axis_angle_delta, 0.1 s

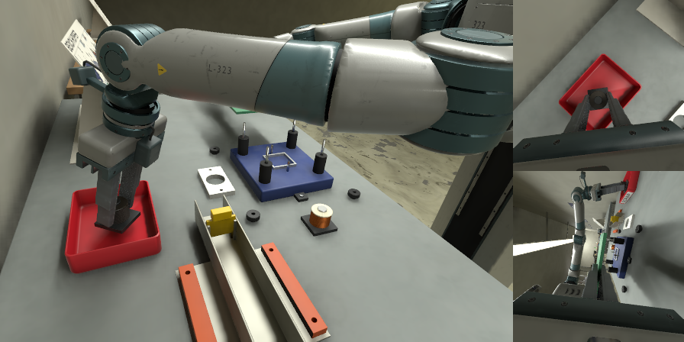R 614 -285 930, -23 97 0, 0 0 -100, 6. L 876 148 852, 28 -13 -95, -43 -90 0, 39. Base. Camera 736 568 1175, -18 -84 -51, -98 17 7

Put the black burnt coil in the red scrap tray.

right position: -0.1 0.0 0.2; rotation: 0.98 0.20 0.00 0.9; gripper: 0.1
left position: -0.1 0.0 -2.0; rotation: -0.31 -0.93 -0.21 0.1; gripper: 2.8
base: 0.0 0.0 0.0
